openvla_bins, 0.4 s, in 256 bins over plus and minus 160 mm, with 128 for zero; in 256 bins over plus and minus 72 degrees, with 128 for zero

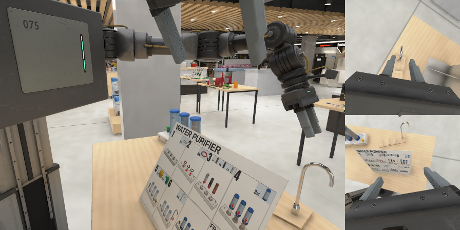R 52 -81 278, 37 74 56, 70 18 -70, 110. L 388 44 588, 29 95 -11, -79 17 -59, 37. Base. Camera 480, 0 -97 -26

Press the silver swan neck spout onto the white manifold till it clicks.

128 128 128 128 128 128 255 128 143 131 126 128 127 86 128 128 128
